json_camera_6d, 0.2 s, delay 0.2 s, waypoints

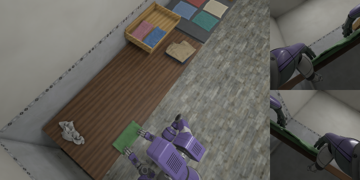R 48 422 1549, -76 -15 64, -46 -58 -68, 66, tips 15 6 124, 21 87 125, 4 88 126, -12 88 122. L -65 554 1489, -58 -35 74, 35 71 61, 66, tips 15 -6 124, 21 -87 125, 4 -87 125, -13 -88 122. Base. Camera 1583, 2 -41 -91
{"right": {"position": [0.048, 0.422, 1.549], "rotation": [-0.468, 0.803, -0.369, -0.458, -0.577, -0.676], "gripper": 0.066, "thumb": [0.015, 0.006, 0.124], "index": [0.021, 0.087, 0.125], "middle": [0.004, 0.088, 0.126], "ring": [-0.012, 0.088, 0.122]}, "left": {"position": [-0.065, 0.554, 1.489], "rotation": [0.739, -0.607, 0.290, 0.347, 0.713, 0.609], "gripper": 0.066, "thumb": [0.015, -0.006, 0.124], "index": [0.021, -0.087, 0.125], "middle": [0.004, -0.087, 0.125], "ring": [-0.013, -0.088, 0.122]}, "base": [0.000, 0.000, 0.000]}

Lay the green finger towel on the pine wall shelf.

{"right": {"position": [0.040, 0.415, 1.550], "rotation": [-0.467, 0.804, -0.369, -0.312, -0.540, -0.782], "gripper": 0.066, "thumb": [0.015, 0.006, 0.124], "index": [0.021, 0.087, 0.125], "middle": [0.004, 0.087, 0.125], "ring": [-0.012, 0.088, 0.122]}, "left": {"position": [-0.073, 0.547, 1.489], "rotation": [0.740, -0.608, 0.290, 0.232, 0.634, 0.737], "gripper": 0.066, "thumb": [0.015, -0.006, 0.124], "index": [0.022, -0.087, 0.125], "middle": [0.004, -0.087, 0.125], "ring": [-0.013, -0.088, 0.122]}, "base": [0.000, 0.000, 0.000]}
